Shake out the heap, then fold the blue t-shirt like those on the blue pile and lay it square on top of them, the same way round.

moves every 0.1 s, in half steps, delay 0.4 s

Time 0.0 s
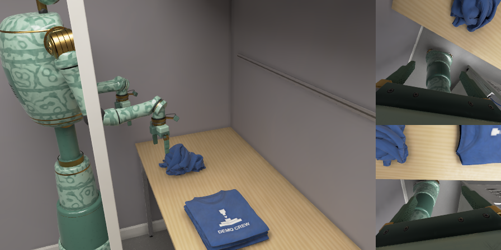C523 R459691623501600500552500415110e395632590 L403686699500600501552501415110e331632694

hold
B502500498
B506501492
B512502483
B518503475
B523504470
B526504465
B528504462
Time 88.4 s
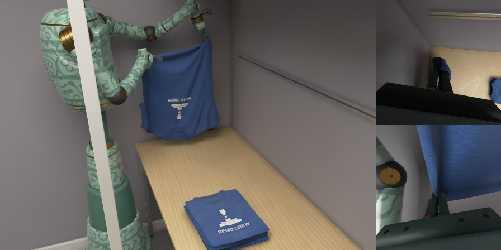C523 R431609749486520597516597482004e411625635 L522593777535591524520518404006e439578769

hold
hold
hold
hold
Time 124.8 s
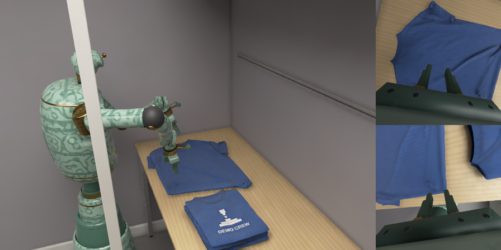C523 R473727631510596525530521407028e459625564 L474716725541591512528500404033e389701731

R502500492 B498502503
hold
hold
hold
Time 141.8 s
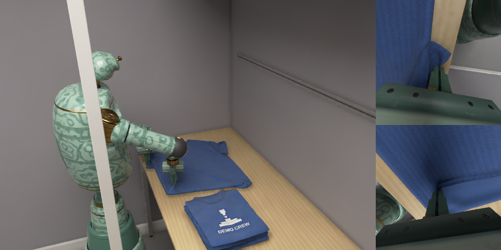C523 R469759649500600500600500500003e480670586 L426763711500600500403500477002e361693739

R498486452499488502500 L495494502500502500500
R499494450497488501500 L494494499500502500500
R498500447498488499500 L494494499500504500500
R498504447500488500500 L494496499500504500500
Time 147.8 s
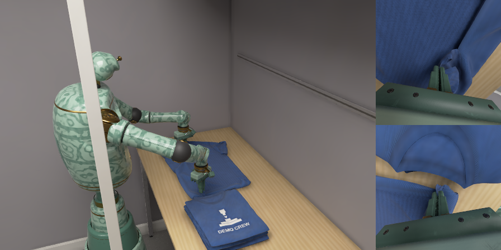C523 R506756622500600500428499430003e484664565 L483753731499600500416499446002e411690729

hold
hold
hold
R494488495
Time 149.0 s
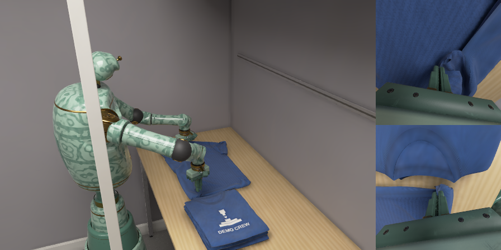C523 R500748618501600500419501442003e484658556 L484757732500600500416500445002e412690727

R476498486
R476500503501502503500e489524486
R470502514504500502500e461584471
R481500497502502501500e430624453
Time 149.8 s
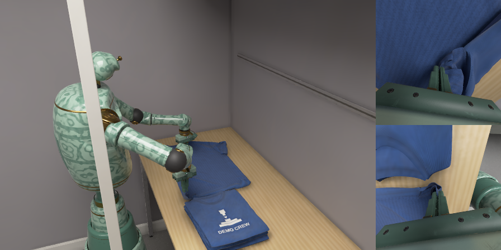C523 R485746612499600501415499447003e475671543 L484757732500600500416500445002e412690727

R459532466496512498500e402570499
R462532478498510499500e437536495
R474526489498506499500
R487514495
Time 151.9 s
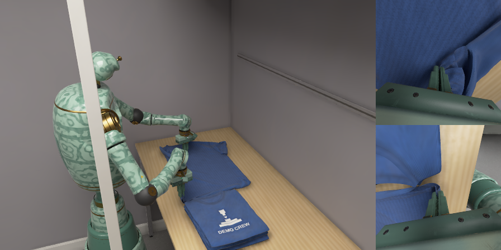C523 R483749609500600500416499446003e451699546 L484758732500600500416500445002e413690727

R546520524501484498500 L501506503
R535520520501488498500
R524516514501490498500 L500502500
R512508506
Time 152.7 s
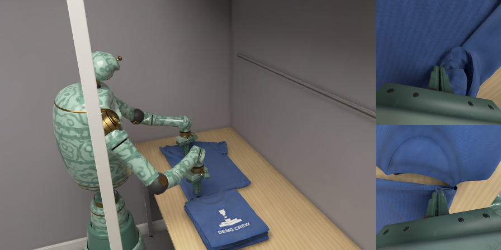C523 R502754618499600500431499428003e459698560 L484760733500600500416500445002e414690726

hold
hold
L500500500500500500528
hold
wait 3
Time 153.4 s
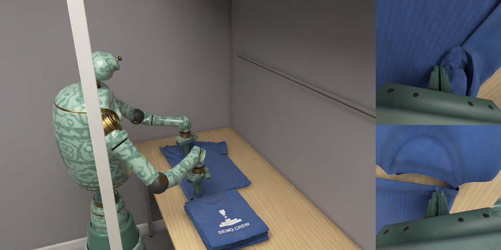C523 R502754618500600500431500428003e459698560 L484761733500600500416500445002e414690726

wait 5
L504482502
L507462504501500498500
L507440504501496498500
L502426505500492500500
L492420512500488500500
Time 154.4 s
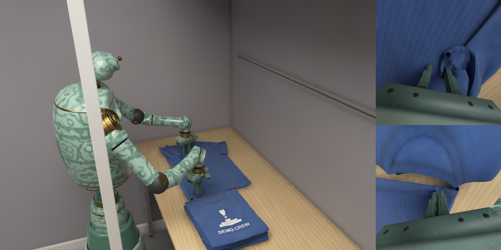C523 R502754618500600500431500428003e459698560 L484760733499600500416500445030e414690726

L480422517500482500500
L467428521499480502500
L458432526499482502500
L449440530499482502500
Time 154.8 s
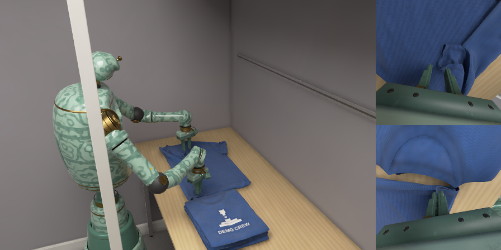C523 R502754618500600500431500428003e459698560 L486747734501600500419501442030e412687731

L444448530499484502500
L452460525499488502500
L464474518499490502500e471490521
L479486510
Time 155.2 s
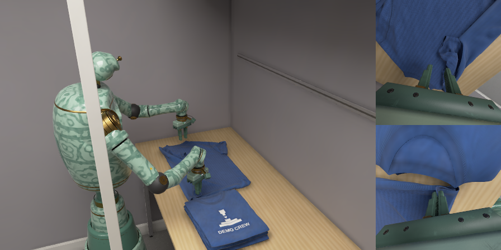C523 R502754618500600500431500428003e459698560 L478732739501600501427501431030e404684740

hold
hold
hold
L496512500500504500507
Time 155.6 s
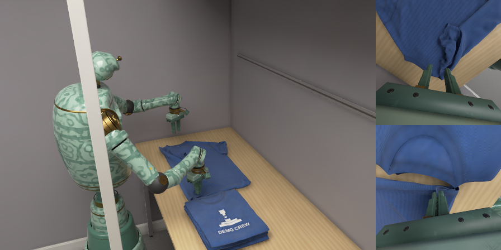C523 R502754618500600500431500428003e459698560 L469724743501600501434501425030e397682745

L494528499500508500500
L490544497500512500500
L487554498500516500500
L487560498500518500500
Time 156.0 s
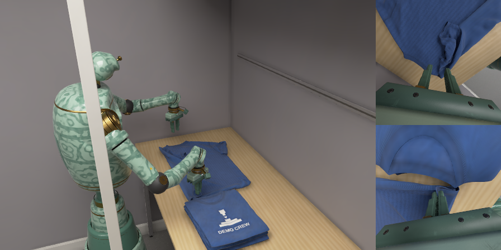C523 R502754618500600500431500428003e459698560 L469724744500600501433501425030e397682745

L487560498500518500500
L487560495500518500500
L486558497500516500500
L490548497500514500500
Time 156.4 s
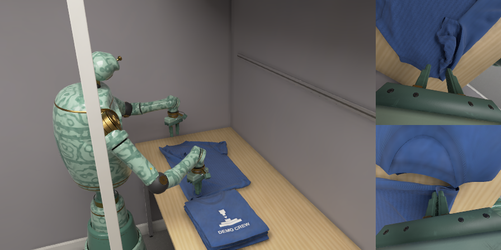C523 R502754618500600500431500428003e459698560 L467733744500600500427500431037e395686743

L492534498500510500500
L496516500
hold
hold
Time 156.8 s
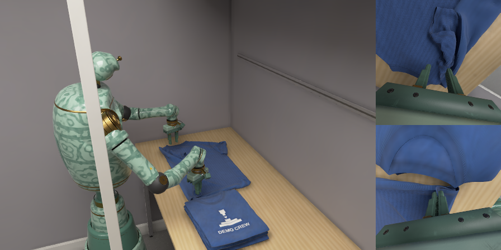C523 R502754618500600500431500428003e459698560 L465746743499600500419500441037e392690740

L501504498500502500497
L501510498
L501518498501504498500
L502524496501506498500
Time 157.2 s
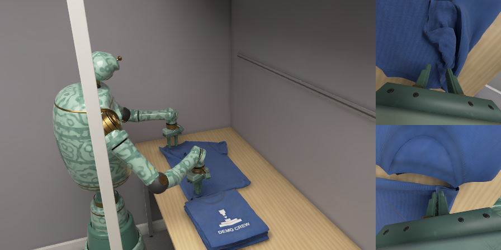C523 R502754618500600500431500428003e459698560 L464751743499600500416499445037e392692739

L502526496500506500500
L504524497500504500500
L504524497501504498500
L502524496501506498500
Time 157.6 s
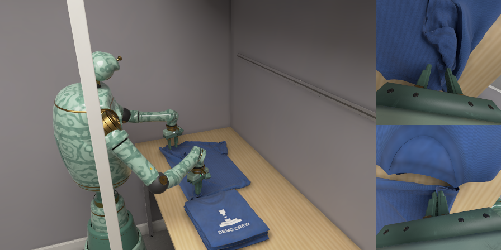C523 R502754618500600500431500428003e459698560 L464755743500600500415500448034e392693737

L501520498
L501514498498504499500
hold
hold
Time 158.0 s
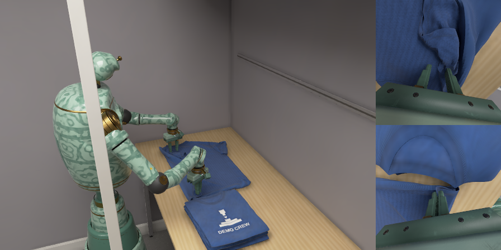C523 R502754618500600500431500428003e459698560 L465760742500600500413500451034e393694735

hold
hold
hold
L500500500500500500466
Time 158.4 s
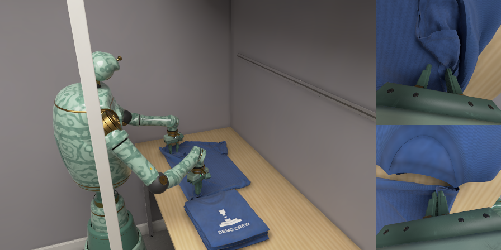C523 R502754618500600500431500428003e459698560 L465762742500600499412500453034e394694735

hold
hold
hold
hold
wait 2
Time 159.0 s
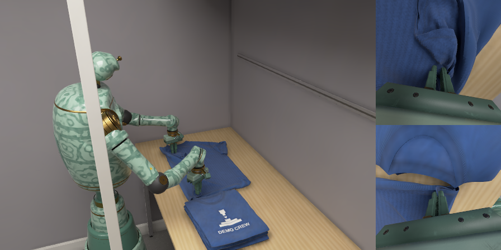C523 R502754618500600500431500428003e459698560 L465762742500600499412500453002e394694735

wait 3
L502490501
L504482502502500501500
L512472504
L521470506e520494497
L530476511
L538486513
L543492513
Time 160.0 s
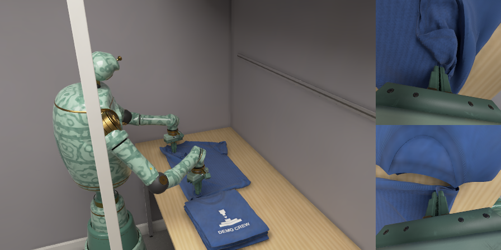C523 R502754618500600500431500428003e459698560 L465760742500600500412500453002e394694735

L543498513
L538508513
L533516510
L525518508
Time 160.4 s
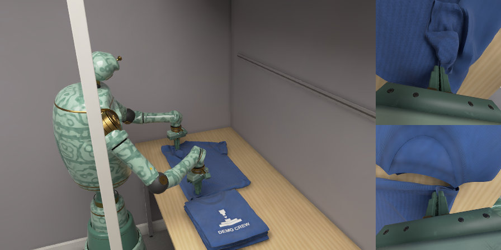C523 R502754618500600500431500428003e459698560 L473755745499600500412499453002e403691733

L517516506
L509510505
L502502501
hold
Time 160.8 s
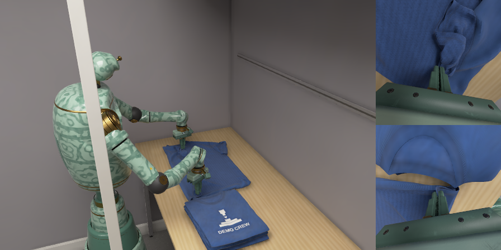C523 R502754618500600500431500428003e459698560 L480758747499600500412499453002e413688730

hold
hold
hold
hold
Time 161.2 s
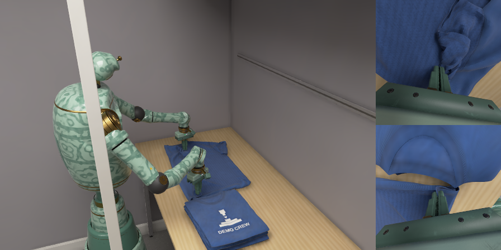C523 R502754618500600500431500428003e459698560 L482759748500600500412500453002e415687729

L498500499
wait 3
L496486500
L490472497
L484458496
L479448494500500500500
L474446494
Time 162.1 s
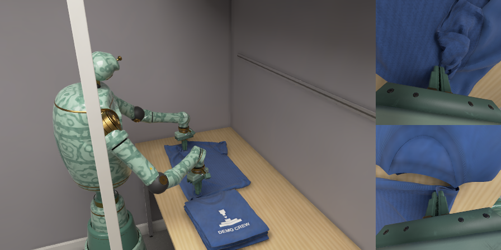C523 R502754618500600500431500428003e459698560 L482759748500600500412500453002e413688729

L471446492
L468446493
L463450493
L462450492
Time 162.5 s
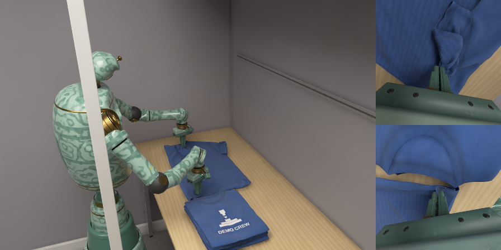C523 R502754618500600500431500428003e459698560 L479750746501600501412501453002e406689734

L460452491
L457458492
L452466489
L446478486
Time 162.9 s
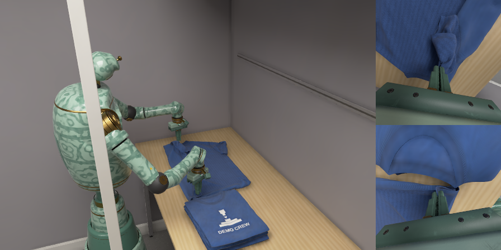C523 R502754618500600500431500428003e459698560 L471739745501600501412501452002e398688739

L443490484
L441502484e446498513
L443512484
L453514487
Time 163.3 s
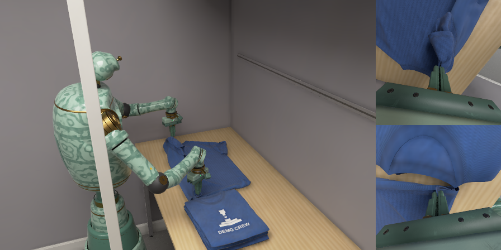C523 R502754618500600500431500428003e459698560 L462731743501600501412501452002e388685745

L468512493
L485508495
hold
hold
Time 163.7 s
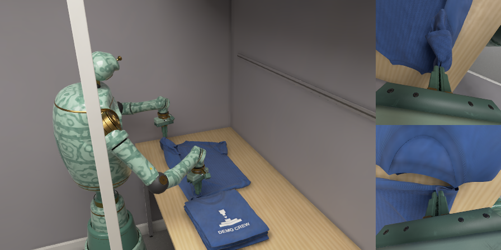C523 R502754618500600500431500428003e459698560 L450732739501600501412501453002e377685748

hold
hold
hold
hold
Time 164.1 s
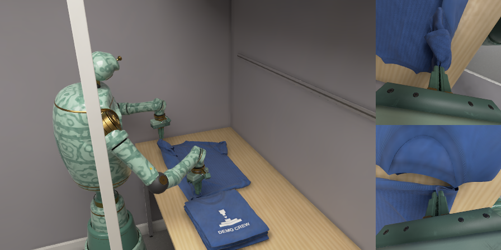C523 R502754618500600500431500428003e459698560 L447733738500600501412500452002e376685748

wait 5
L488504496
L479512494
L471526492
L472538493500498500500
L488542496
L511536501e508526479
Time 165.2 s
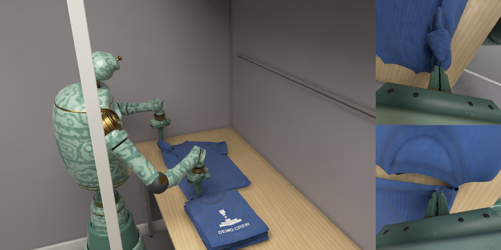C523 R502754618500600500431500428003e459698560 L446734738500600500412500452002e373685748

L533520510e530522481
L548504516500500500500e545514487
L554498518e551508488
L553504516
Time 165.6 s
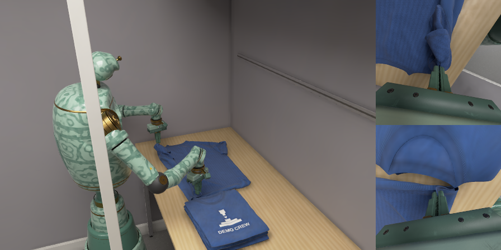C523 R502754618500600500431500428003e459698560 L442742737500600500412500452002e371689745

L548514516
L545526514
L541534512
L538540510
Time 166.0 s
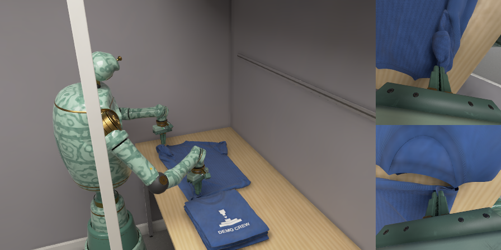C523 R502754618500600500431500428003e459698560 L452743740500600500412500452002e381691742

L532544507
L528544507
L520536505
L512528504
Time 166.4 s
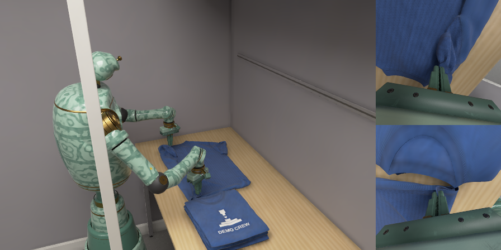C523 R502754618500600500431500428003e459698560 L462750743499600500412499452002e391693737

L506516501
L502504501
hold
hold
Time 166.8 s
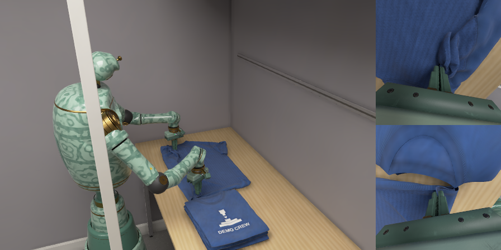C523 R502754618500600500431500428003e459698560 L467758745499600500412499452002e396694734

hold
L500498500500500500531
hold
hold
L498500499
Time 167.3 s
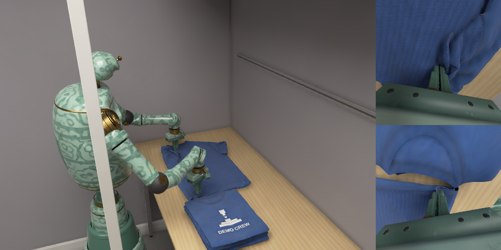C523 R502754618500600500431500428003e459698560 L468760745500600500412500452002e397694733

hold
hold
hold
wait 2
L504482502
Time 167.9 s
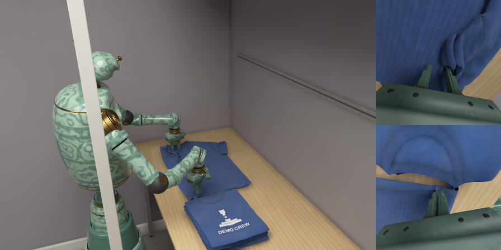C523 R502754618500600500431500428003e459698560 L468760745500600500412500452033e397694733

L506462501
L504440500500502500500
L499426497
L493420487
L486424479
L484440478e488492514
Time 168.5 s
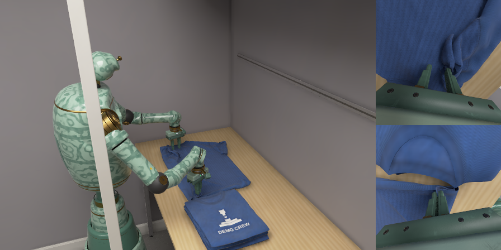C523 R502754618500600500431500428003e459698560 L468752745500600500412500452033e397693735

L485458481
L490478488
hold
hold
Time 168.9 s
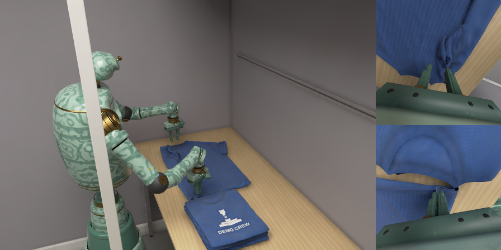C523 R502754618500600500431500428003e459698560 L466737741501600501412501453033e394690740

hold
L504508493500502500496
L510518485
L516530477500504500500
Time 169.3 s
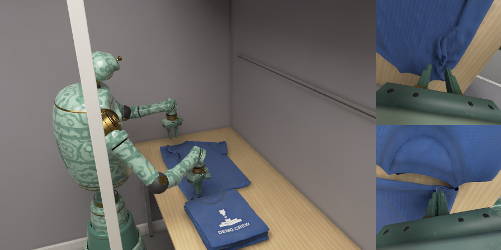C523 R502754618500600500431500428003e459698560 L465734740500600500412500453033e393689740

L522536471500506500500
L524540470500506500500
L524540470500506500500
L523540469
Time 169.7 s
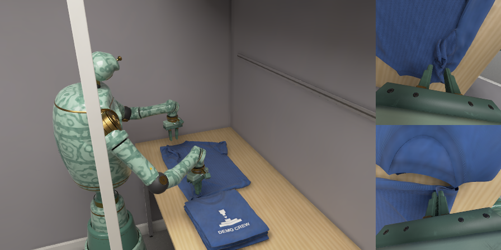C523 R502754618500600500431500428003e459698560 L467737738500600500411500454029e394690739

L523540469501504498500
L519532476499504497500
L514522482501504498500
L507510490
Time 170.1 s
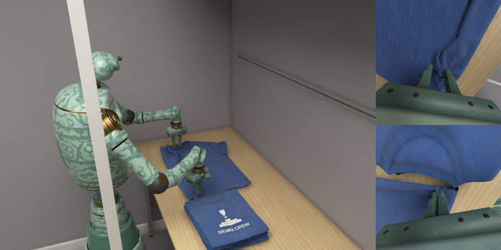C523 R502754618500600500431500428003e459698560 L472746732499600500409499458029e399693733

L502502496
hold
hold
L499506502498502499495
